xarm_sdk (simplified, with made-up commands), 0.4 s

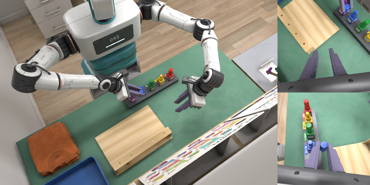R 346 14 139, 14 63 -76, 96 -26 -4, 20. L 527 113 196, -20 -36 -91, -87 49 0, 33. Base. Camera 836 -251 1178, -42 22 -88, 51 86 -3
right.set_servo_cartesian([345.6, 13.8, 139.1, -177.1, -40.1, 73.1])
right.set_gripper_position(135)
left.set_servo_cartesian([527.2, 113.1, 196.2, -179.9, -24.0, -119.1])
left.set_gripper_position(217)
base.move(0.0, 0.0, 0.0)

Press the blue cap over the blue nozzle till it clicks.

right.set_servo_cartesian([308.6, 38.6, 147.5, -179.6, -47.6, 89.9])
right.set_gripper_position(3)
left.set_servo_cartesian([527.5, 112.8, 196.1, -179.9, -23.9, -119.1])
base.move(-0.2, 0.0, 0.0)
